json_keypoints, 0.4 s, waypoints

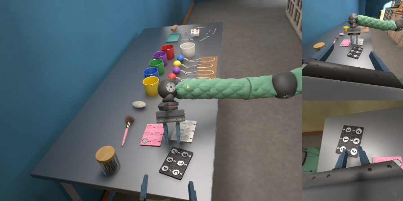R 952 102 55, -20 65 -73, 96 29 0, 33. L 868 356 179, 34 -93 -16, -91 -28 -30, 110. Camera 694 653 705, 40 -71 -58, -91 -37 -18
{"right": {"points": [975.7, 23.9, 143.2, 926.0, 93.8, 55.2, 977.0, 109.5, 55.0]}, "left": {"points": [827.8, 466.8, 199.0, 808.8, 337.4, 160.1, 927.5, 373.7, 198.6]}}

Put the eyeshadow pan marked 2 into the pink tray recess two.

{"right": {"points": [970.2, 34.9, 111.2, 920.5, 104.9, 23.2, 971.5, 120.5, 23.0]}, "left": {"points": [827.8, 467.0, 199.0, 808.8, 337.6, 160.0, 927.5, 373.9, 198.6]}}
